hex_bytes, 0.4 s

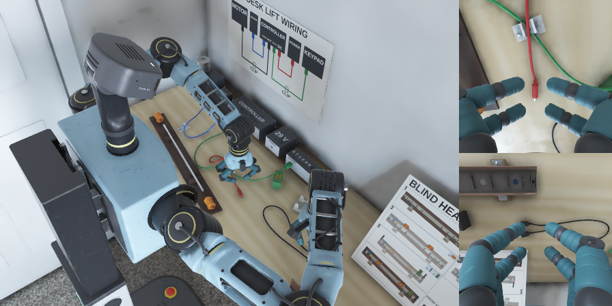R 203 948 603, 0 100 0, -60 0 80, 23, tips 19 -20 131, 19 20 131, -19 20 131, -19 -20 131. L 25 1091 936, -1 100 3, 96 0 29, 22, tips 19 19 109, 19 -19 109, -19 -19 109, -19 19 109. Base. Camera 1142, 0 72 69, 100 0 0

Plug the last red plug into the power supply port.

800800800800800800CAA8008008008008008008008008008008008007C480091F800800800D6A8007EC7F88008127F48008177F58007E87F4800800800
